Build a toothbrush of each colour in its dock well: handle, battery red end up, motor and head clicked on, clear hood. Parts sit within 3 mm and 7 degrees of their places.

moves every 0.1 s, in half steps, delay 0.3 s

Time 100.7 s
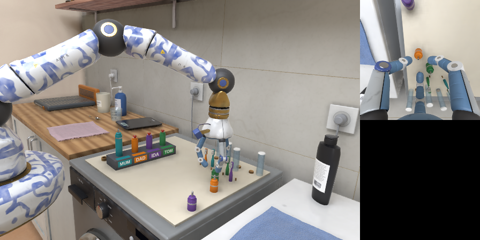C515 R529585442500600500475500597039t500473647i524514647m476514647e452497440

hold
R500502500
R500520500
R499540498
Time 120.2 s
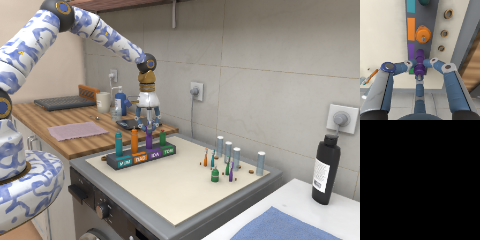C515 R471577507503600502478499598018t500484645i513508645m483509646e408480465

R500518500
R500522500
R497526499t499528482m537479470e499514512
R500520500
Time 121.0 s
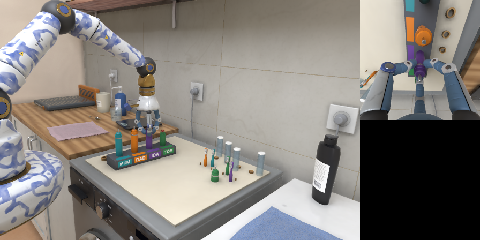C515 R471580507504600503478498598017t500485644i513509645m483509645e408481466

R501502502498500501500
hold
hold
hold
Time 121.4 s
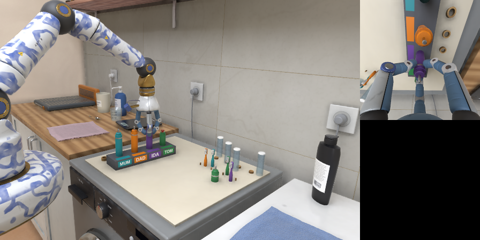C515 R471580507504600503478498598017t500484644i513508644m483508645e408481466

hold
hold
R499500498
R499496498
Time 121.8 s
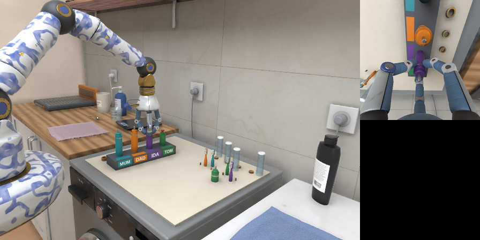C515 R471580507504600502478499598017t500484645i513508645m483508645e408481466

R499492498
R500490500
hold
hold
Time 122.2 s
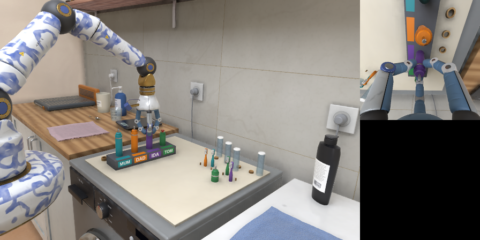C515 R471579507504600502478499598017t500484645i513508645m483509645e408480465

hold
R499502498
R499506498t500522487i471484479m530483479
Rt500508497i489494495m511493495
Rt500499500i500500501m500500501
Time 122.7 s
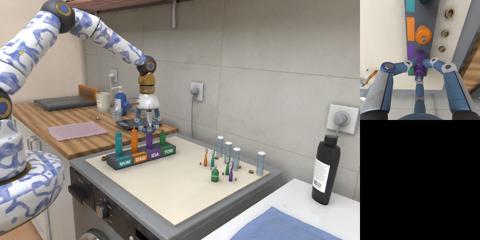C515 R471579507504600502478499598017t500484645i513508645m483509645e408480465

Rt500499500i501500500m499500500
Rt500499499i501501499m499501499
Rt500499499i501501499m499501499
Rt500495499i506504499m496503499
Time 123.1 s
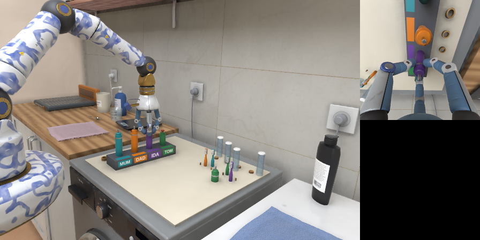C515 R471579507504600502478499598023t500481646i515508646m481510647e408480465

R500500500t500492500i509505500m494504500
Rt500493501i508504501m496503501
hold
hold
Rt500499501
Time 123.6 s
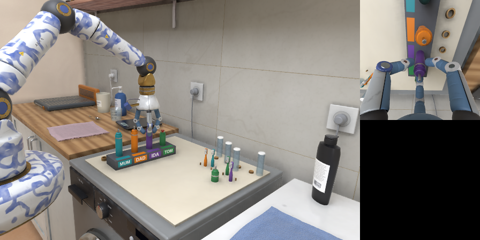C515 R471579507504600502478499598035t500475645i521512645m477513646e408480465

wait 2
R500484500
R500464500
R502444499
R507432497500498500500
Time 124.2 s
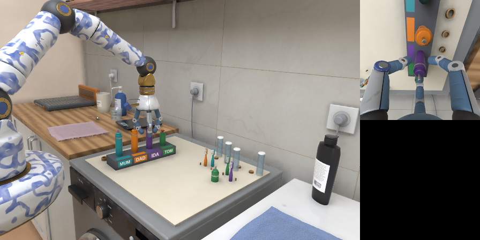C515 R471578507504600502478499598040t500472647i524514646m476514647e408480465

R523434483498494501500
R542446467498490501500
R563470451498484501500e535498484
R578488440499480503500e547508487
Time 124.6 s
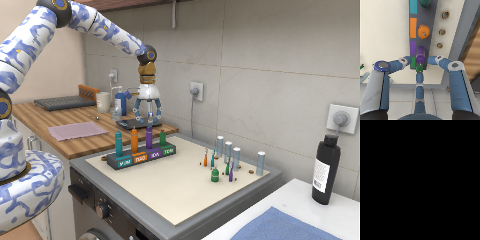C515 R473565506504600502476499597040t500472647i524514646m476514647e407476461

R585506435499480503500
R586516434501480502500
R582524434500480500500
R582528434498480501500
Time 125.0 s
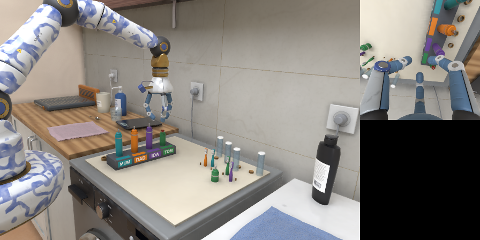C515 R488562494502600501464500593040t500472647i524514646m476514647e417477457

R581534437498480501500
R581536437500482500500
R579538437500482500500e562544482
R577540438500482500500
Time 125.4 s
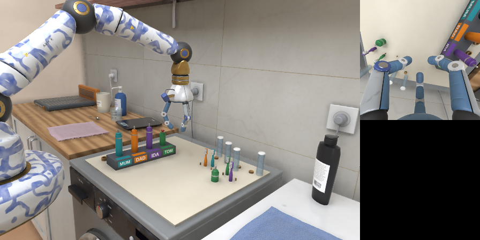C515 R505568480501600500451500587040t500472647i524514646m476514647e431482453

R576544441500480500500
R575544442500482500500
R563542449500486500500
R548540461500488500500
